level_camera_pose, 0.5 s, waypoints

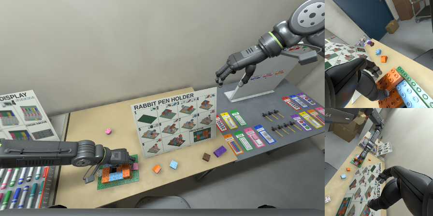R 218 279 320, 0 100 0, -100 0 6, 51, tips 13 8 105, 20 71 105, 6 71 105, -8 34 55, -18 33 50. L -167 620 164, 1 100 2, -98 2 -19, 39, tips 13 -13 104, 20 -64 105, 5 -65 105, -9 -34 50, -18 -34 46. Base. Head 0 52. Camera 702, 0 78 62, 100 0 0
R554570330500600500400500506051t500500500i500500500m500500500r500500500l500500500 L458655291501600502402502481039t500500500i500500500m500500500r500500500l500500500 B500500500 E500500

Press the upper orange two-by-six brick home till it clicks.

R554570330500600500400500506052i501501500l501500499 L450653290491600498402491482051t500505500i500493500m500494500r500500504l500500503 E501501
